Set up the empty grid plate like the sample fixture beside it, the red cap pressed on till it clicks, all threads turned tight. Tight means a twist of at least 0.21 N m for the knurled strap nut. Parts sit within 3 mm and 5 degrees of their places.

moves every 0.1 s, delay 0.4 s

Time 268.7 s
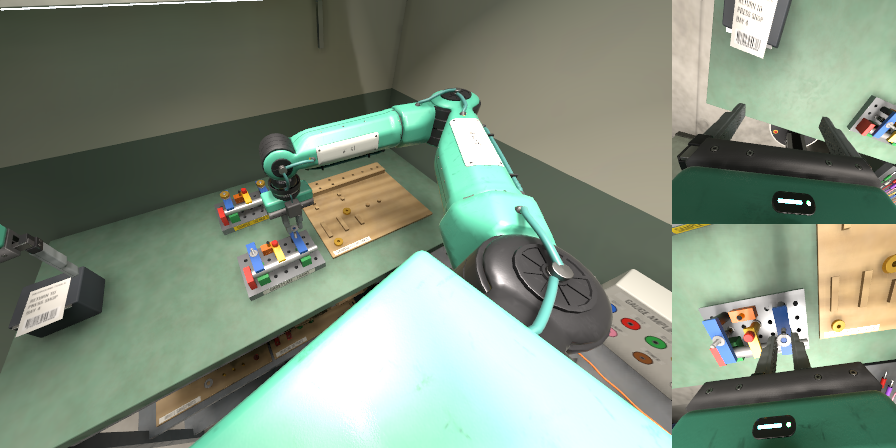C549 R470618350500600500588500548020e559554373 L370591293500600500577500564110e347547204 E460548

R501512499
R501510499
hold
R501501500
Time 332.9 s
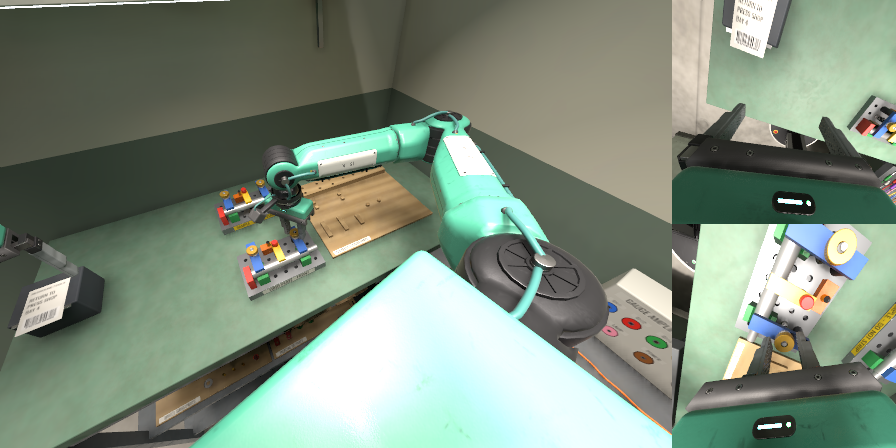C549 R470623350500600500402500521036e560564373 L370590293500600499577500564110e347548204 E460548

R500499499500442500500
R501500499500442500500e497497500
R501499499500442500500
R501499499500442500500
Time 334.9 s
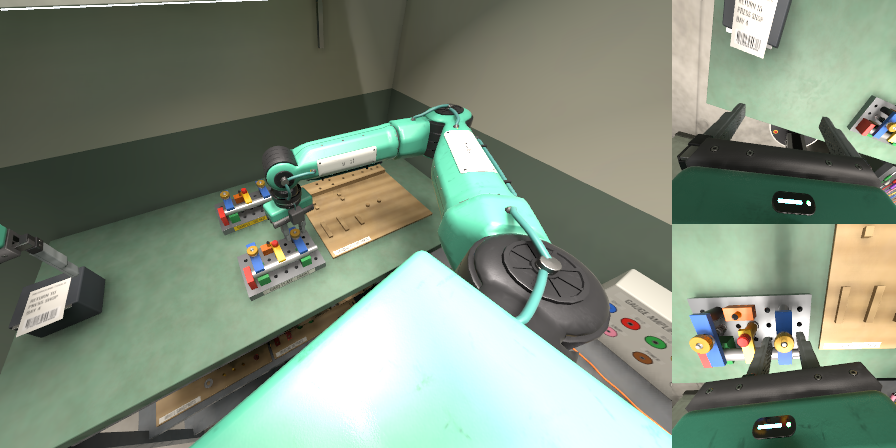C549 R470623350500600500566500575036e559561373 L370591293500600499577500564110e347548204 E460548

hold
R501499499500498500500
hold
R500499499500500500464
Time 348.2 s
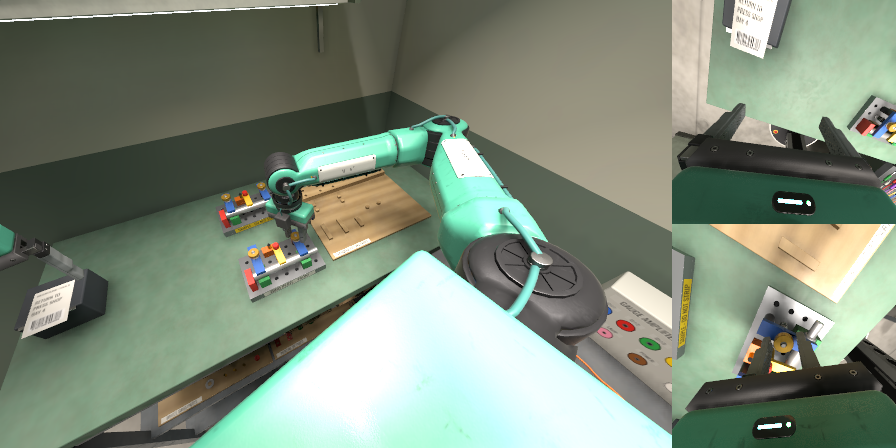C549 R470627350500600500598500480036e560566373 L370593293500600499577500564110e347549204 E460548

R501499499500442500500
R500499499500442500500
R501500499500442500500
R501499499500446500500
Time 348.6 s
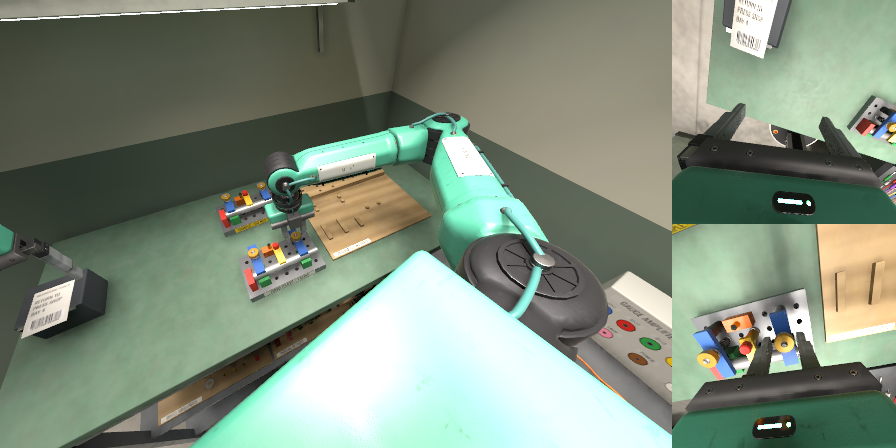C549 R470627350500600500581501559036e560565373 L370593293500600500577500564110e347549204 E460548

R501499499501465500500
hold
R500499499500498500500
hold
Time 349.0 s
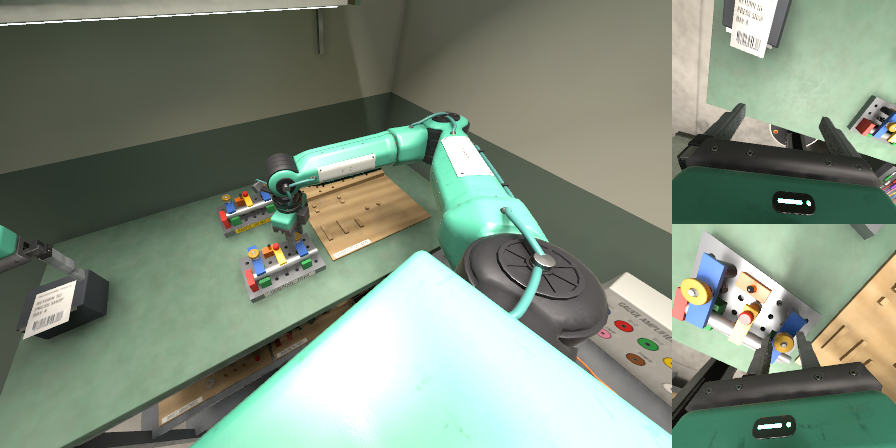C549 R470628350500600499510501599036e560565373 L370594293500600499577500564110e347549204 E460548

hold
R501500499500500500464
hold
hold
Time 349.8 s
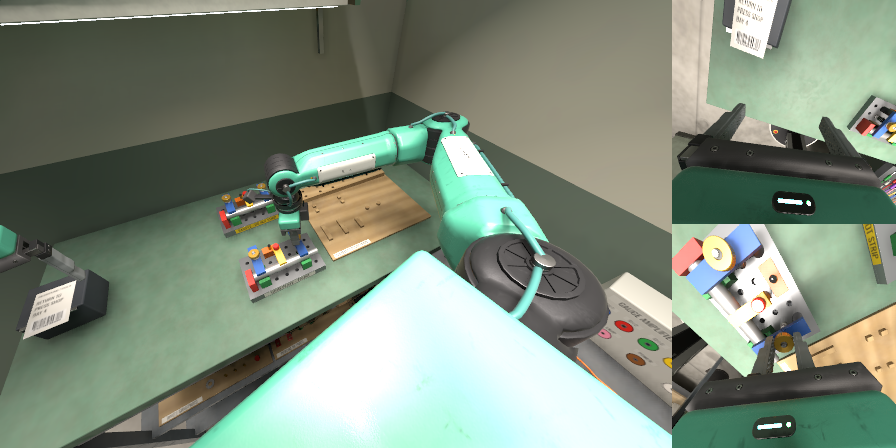C549 R470628350500600500489500599027e560565373 L370594293500600499577500564110e347549204 E460548

R501499499501556500500
R501499499500558500500
R501499499500558500500e499501500
R501499499501558500500
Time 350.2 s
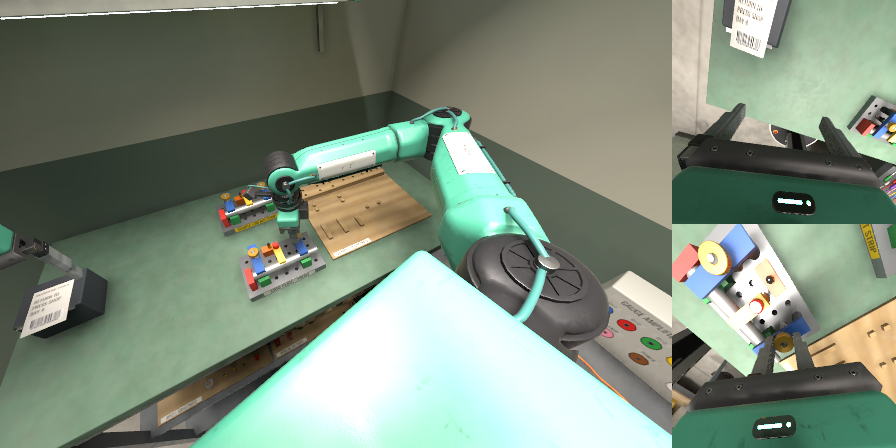C549 R470626350500600500512500599027e560563373 L370592293500600500577500564110e347549204 E460548

R501499499501558500500
R501499499500558500500
R501499499500558500500
R501499499500558500500e498502500
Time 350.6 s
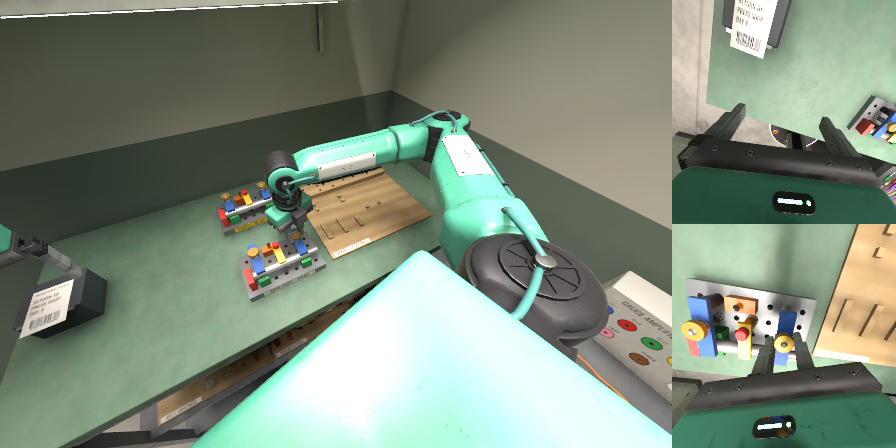C549 R470627350500600500581500558027e560564373 L370593293500600499577500564110e347549204 E460548

R501499499500558500500
R501499499500558500500
R501499499500558500500
R501499499500558500500e498502500
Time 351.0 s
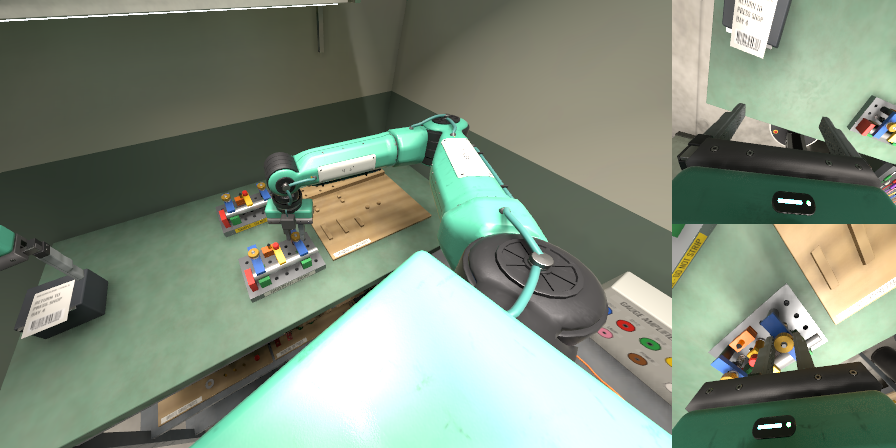C549 R470627350500600500598500479027e560566373 L370593293500600499577500564110e347549204 E460548

R501499499501558500500
R501499499501559500500
R501499499500559500500
R500499499500559500500e499503500
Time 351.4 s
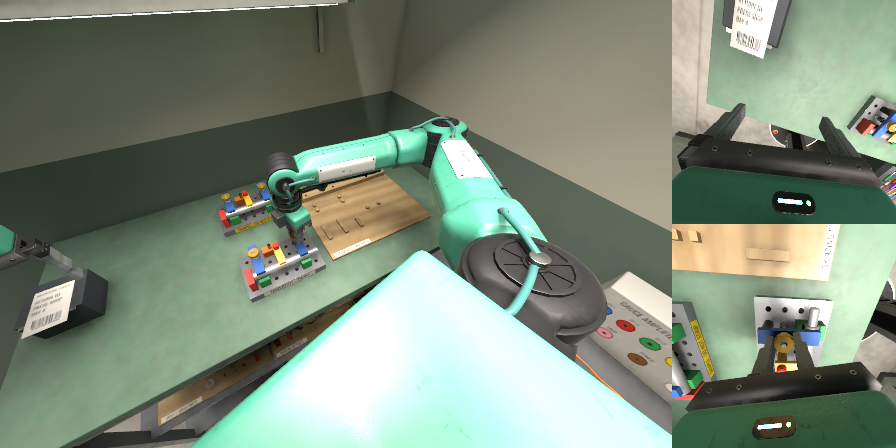C549 R470627350500600500550500413027e560568373 L370593293500600499577500564110e347549204 E460548

R500499499501558500500
R500500500501558500500
R501500499501559500500
R501500500501559500500e499503500
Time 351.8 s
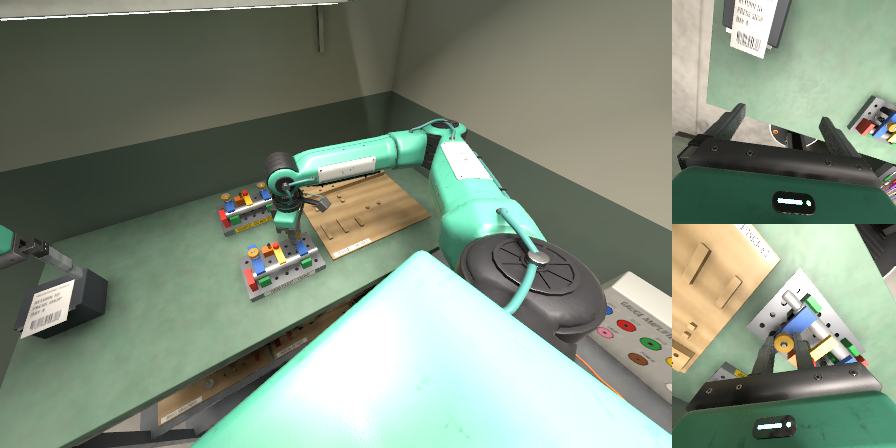C549 R470627350500600499468499405027e560569373 L370593293500600500577500564110e347549204 E460548

R501500500501559500500
R501500499500559500500
R501500499500560500500
R501500499500560500500e499502500
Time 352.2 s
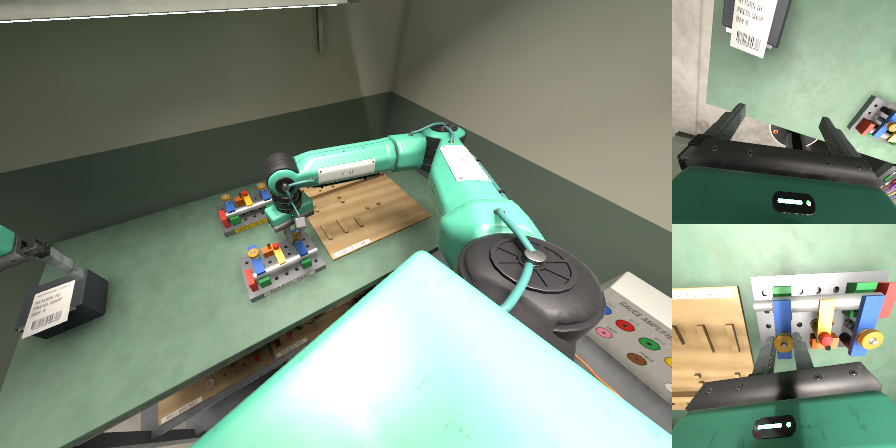C549 R470627350500600500408500460025e560571372 L370594293500600499577500564110e347549204 E460548

R501500500500560500500
R501499500500556500500
R501499499500536500500
R500499499500515500500
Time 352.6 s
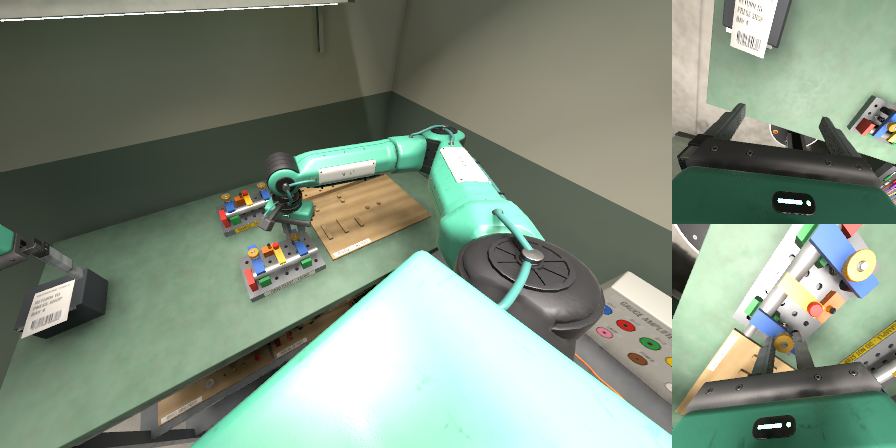C549 R470627350500600500408500540028e560572372 L370593293500600500577500564110e347549204 E460548

hold
hold
hold
hold
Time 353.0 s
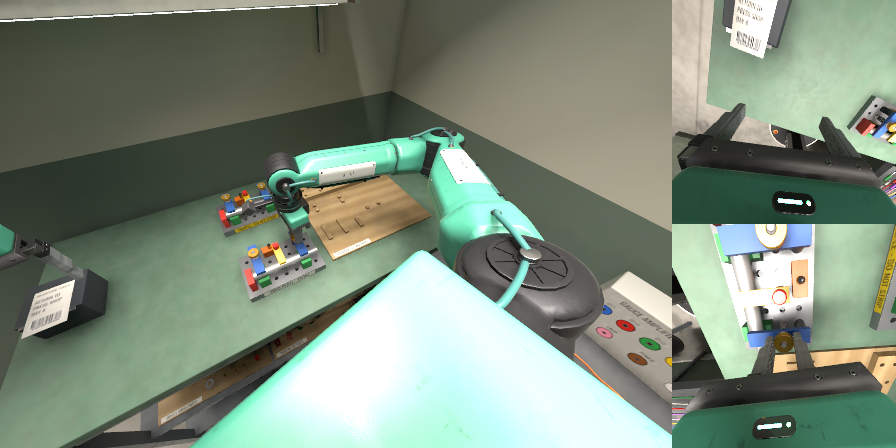C549 R470627350500600500449500586026e560574372 L370593293500600499577500564110e347549204 E460548

R501499499500501500520
hold
hold
hold
R500494499
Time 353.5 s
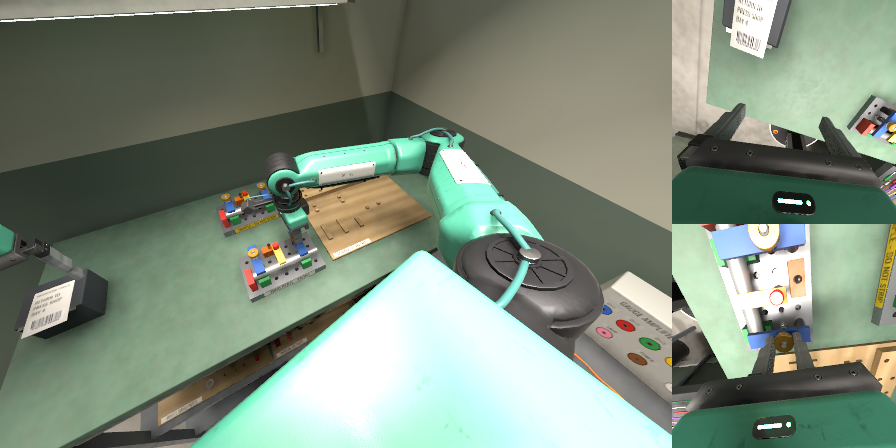C549 R470627350500600500450500587041e560574372 L370593293500600499577500564110e347549204 E460548

R500485499
R501471499
R502458498
R503455496500497500500
R505462494500492500500e499482502
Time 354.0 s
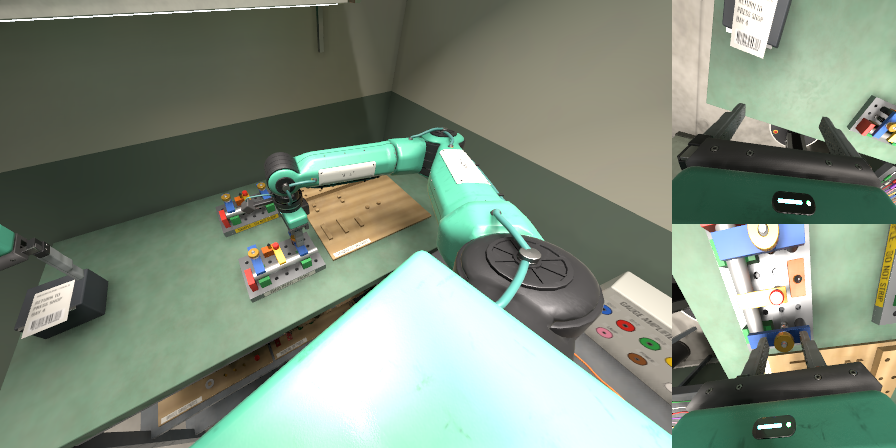C549 R470626350500600500451500587046e560573372 L370593293500600499577500564110e347549204 E460548

R507472493500487500500
R508479493500484500500
R508483492500482499500
R508484491500481500500
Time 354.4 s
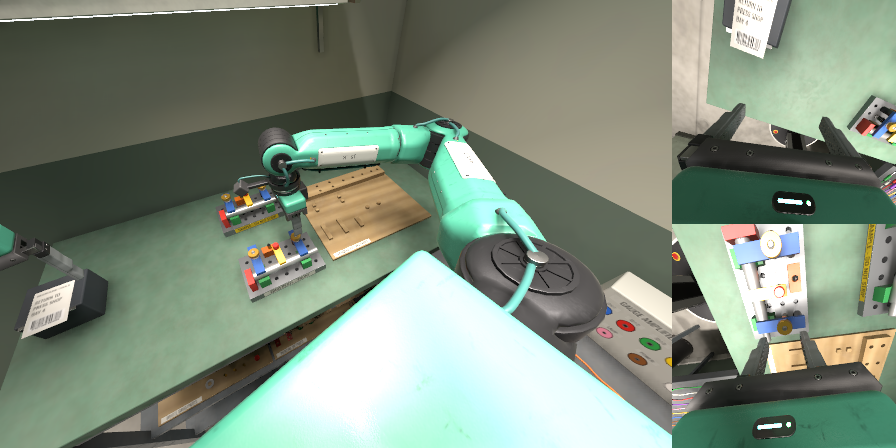C549 R470610349500600500448500585046e560566373 L370593293500600499577500564110e347549204 E460548

R508485490500481500500
R509485491500481500500
R509485491500481500500
R509485491500481500500
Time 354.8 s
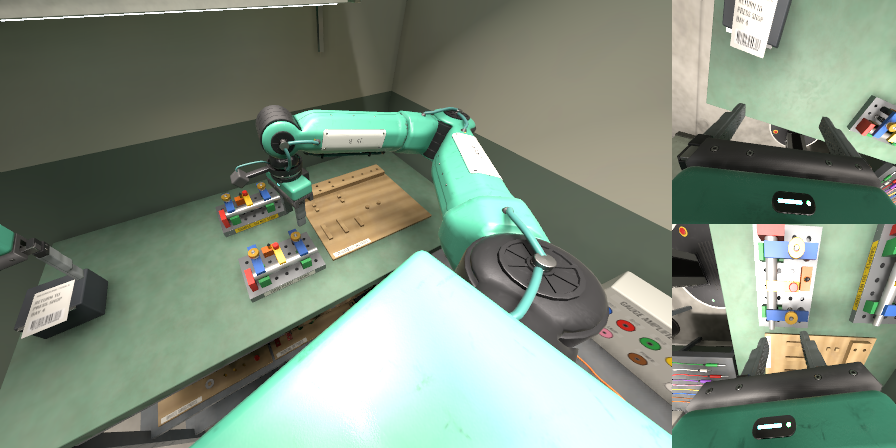C549 R473601346500600500429500571046e561562373 L370593293500600499577500564110e347549204 E460548

R509485490500482499500
R508486491500484500500
R506489493500487500500
R505493495500491500500
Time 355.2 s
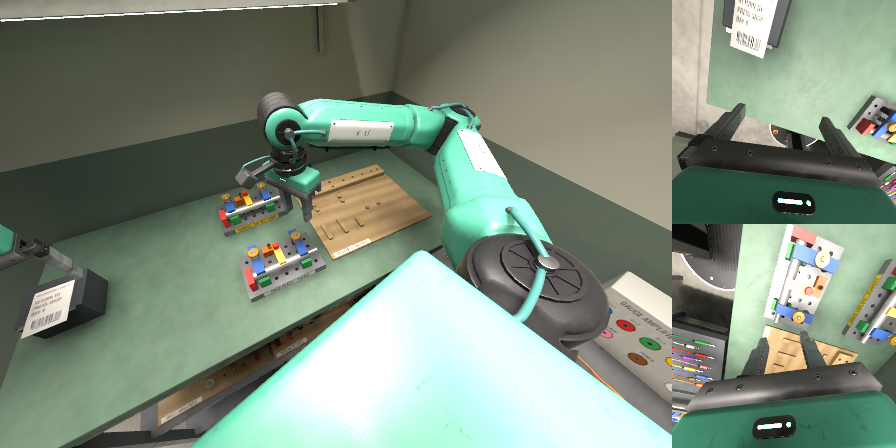C549 R477595343500600500413500549046e563560373 L370593293500600499577500564110e347549204 E460548

R503496496500495500500
R502498498500498500500
hold
hold
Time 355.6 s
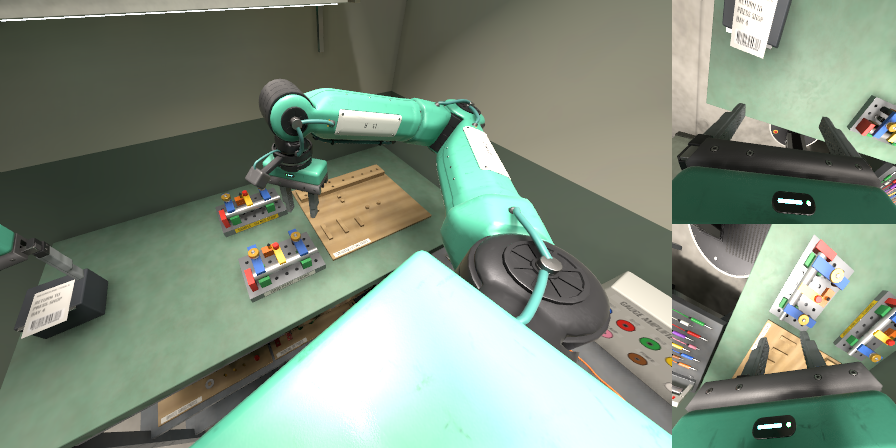C549 R480590340500600500404500529046e563558373 L370593293500600499577500564110e347549204 E460548

hold
hold
hold
hold
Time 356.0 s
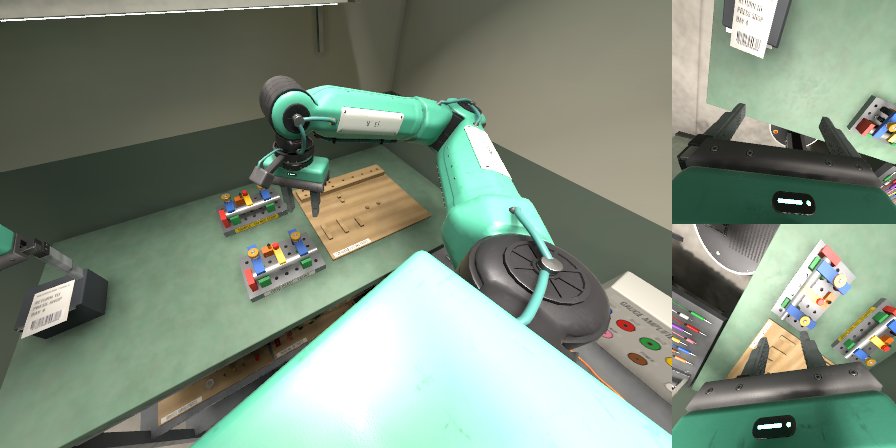C549 R480590339500600500403500526046e564558373 L370593293500600499577500564110e347549204 E460548

hold
hold
hold
hold
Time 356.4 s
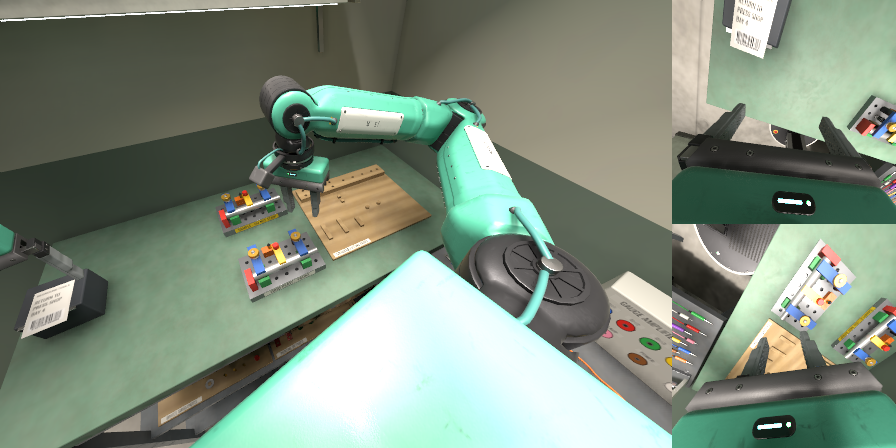C549 R480590339500600500403500526046e564558373 L370593293500600499577500564110e347549204 E460548

hold
hold
hold
hold
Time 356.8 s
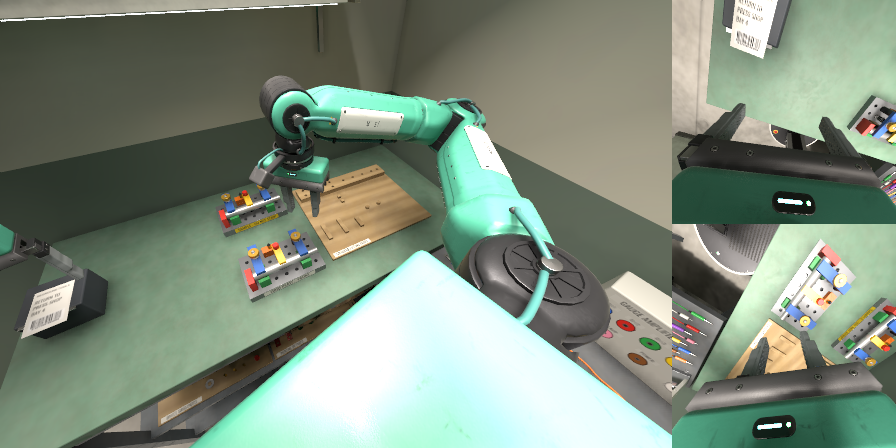C549 R480590339500600500403500526046e564558373 L370593293500600499577500564110e347549204 E460548

done
